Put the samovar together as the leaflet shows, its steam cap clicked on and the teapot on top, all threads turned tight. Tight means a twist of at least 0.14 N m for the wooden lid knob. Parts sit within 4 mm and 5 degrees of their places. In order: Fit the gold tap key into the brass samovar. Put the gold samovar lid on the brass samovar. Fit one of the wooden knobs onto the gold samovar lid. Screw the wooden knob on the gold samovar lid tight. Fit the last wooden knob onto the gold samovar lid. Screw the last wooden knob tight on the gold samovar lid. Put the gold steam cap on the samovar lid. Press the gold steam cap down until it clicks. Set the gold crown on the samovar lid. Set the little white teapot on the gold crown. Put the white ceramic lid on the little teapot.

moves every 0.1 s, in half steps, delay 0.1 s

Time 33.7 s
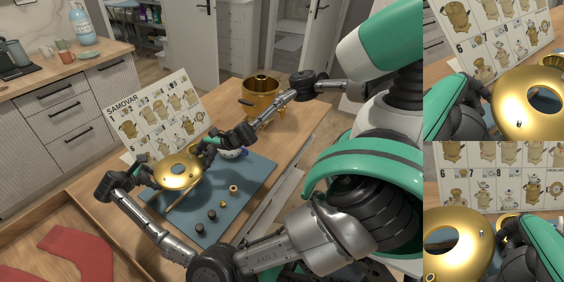C541 R484649401452584476455500589033t513513625i515580625m507543574r490540566l479539560e583605449 L446649381549584524546499411033t513487625i515421625m506456574r490460566l479461560e495624294

R561450567e575466552 L565452569
R561452567e580466545 L565454571t504498500
R561454569e586462541 L567456573
R561454569 L566454575t505498499
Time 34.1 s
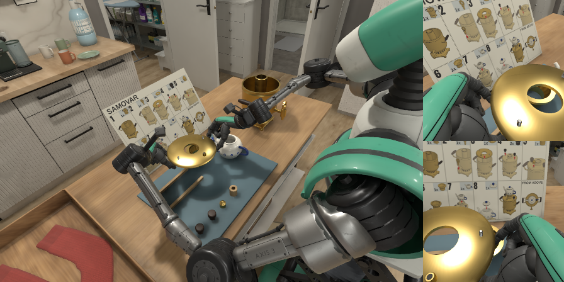C541 R496639415452584476455500589033t515514625i515580625m507543574r490540566l479539560e600599458 L458639395549584524546499411032t514486625i515420625m506456574r490460566l479461560e494624299

R561458569i501498500 L566456575
R561456571 L566456575
R559456571t503501499 L567456573i501501500e493482550
R559454569t503502499 L565456573t504499501
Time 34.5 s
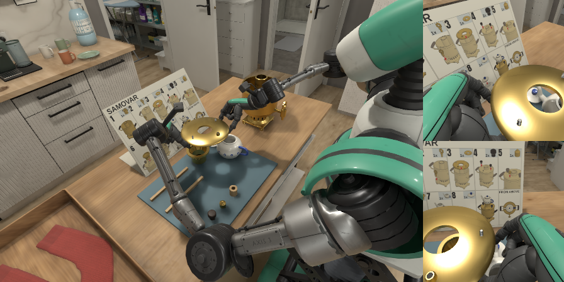C541 R508630429451584476455500589033t515514625i515580625m507543574r490540566l479539560e619593462 L470630409549584524546499411032t515486624i515420625m506456574r490460566l479461560e494622308

R559454569 L564454575
R559454571 L564456575
R559456571 L564456575
R561458571i501497500 L566456575t503498500
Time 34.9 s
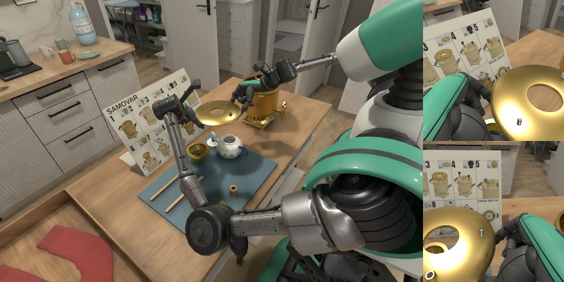C541 R520621444451584475455500589032t516514624i515580625m507543574r490540566l479539560e638588461 L482621424549584524546499411032t516486624i515420625m506456574r490460566l479461560e494618320

R561460571t502501501 L566458577t502498500
R561460573 L566462577i501501500
R563464573t501501501 L568466578
R565466573 L570468578
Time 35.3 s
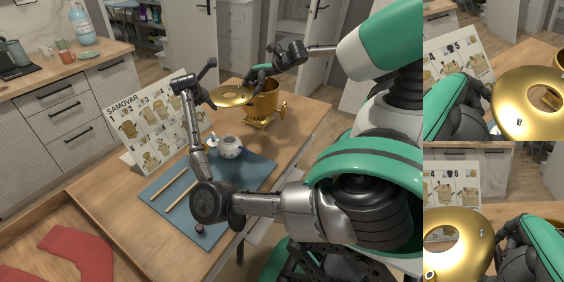C541 R533613458451584475455500589032t516514625i515579625m507543574r490540566l479539560e654583455 L494613439549584524546498411032t516486624i515420625m506456574r490460566l479461560e497613333

R565470573 L570470578
R565474573 L572474578t502498500
R567478573 L574478578e528448563
R567482573e539498470 L576482578500500500500e522432557
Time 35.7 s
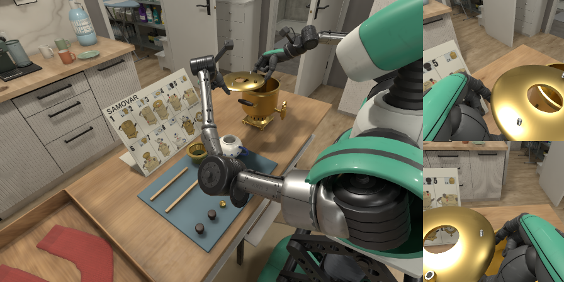C541 R546607474451584475455500589032t516514625i515579625m507543574r490540566l479539560e665580448 L508607454549584524546499411032t515486624i515420625m506456574r490460566l479461560e502605346

R569488574t501502499e533502473 L576486578e523422553
R567492573500498500500 L574494578e531422552
R562502565i502497500 L569502570e535430546
R551512554 L558512558i500502500e538446540
